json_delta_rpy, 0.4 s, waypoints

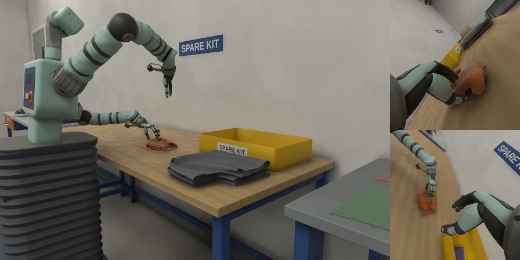R 464 -253 302, 6 7 -100, 64 76 9, 47, tips 13 10 105, 18 69 105, 4 69 105. L 533 4 45, 13 -42 -90, -29 85 -44, 41, tips 13 -12 104, 18 -66 105, 4 -66 105. Base. Camera -288 -1369 349, 63 76 -16, 77 -63 0

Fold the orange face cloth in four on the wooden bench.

{"right": {"position": {"x": 0.0, "y": -0.2, "z": -0.1}, "thumb": {"thumb_x": 0.1, "thumb_y": -0.1, "thumb_z": 0.0}, "index": {"index_x": 0.0, "index_y": 0.1, "index_z": 0.0}, "middle": {"middle_x": 0.0, "middle_y": 0.3, "middle_z": 0.4}}, "left": {"position": {"x": -8.1, "y": 12.6, "z": 35.0}, "rotation": {"roll": 8.6, "pitch": 3.7, "yaw": 8.6}, "thumb": {"thumb_x": -0.2, "thumb_y": -0.1, "thumb_z": 0.0}, "index": {"index_x": 0.4, "index_y": -0.3, "index_z": -0.3}, "middle": {"middle_x": 0.0, "middle_y": 0.2, "middle_z": 0.0}}, "base": {"forward": 0.0, "left": 0.1, "turn_left": 0.0}}
